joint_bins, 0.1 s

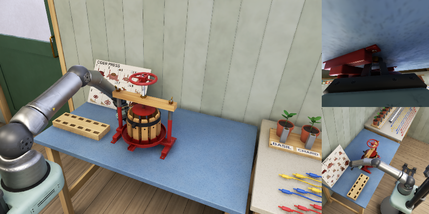R joints -4 71 -3 64 -39 73 -43, 628 -120 17, -29 -66 -69, 92 -40 0, 21. Torso joints 504. Base. Camera -346 -698 832, 79 34 -51, 40 -92 2

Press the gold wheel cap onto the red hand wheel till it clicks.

127 127 128 127 128 130 128 0 128 128 128 128
